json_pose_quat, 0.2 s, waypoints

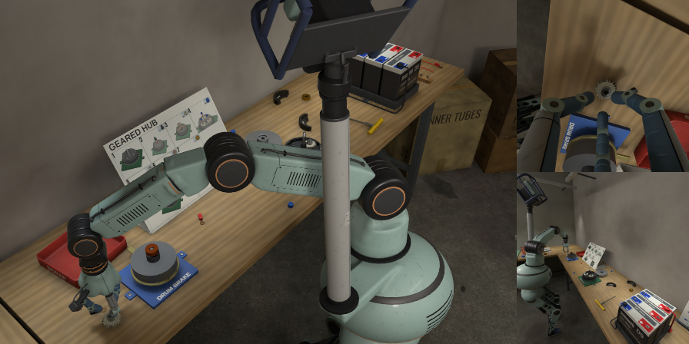R 319 578 71, 0 -1 -100, 100 -6 0, 30, tips 0 -23 147, 20 11 146, -20 11 147. Base. Camera -510 840 1133, 57 -53 -63, -69 -73 -1
{"arm": {"position": [0.319, 0.578, 0.071], "rotation": [0.004, 0.728, 0.686, -0.003], "gripper": 0.030, "thumb": [0.000, -0.023, 0.147], "index": [0.020, 0.011, 0.146], "middle": [-0.020, 0.011, 0.147]}, "base": [0.000, 0.000, 0.000]}

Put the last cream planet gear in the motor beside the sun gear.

{"arm": {"position": [0.321, 0.577, 0.061], "rotation": [0.004, 0.725, 0.689, -0.003], "thumb": [0.000, -0.022, 0.146]}}
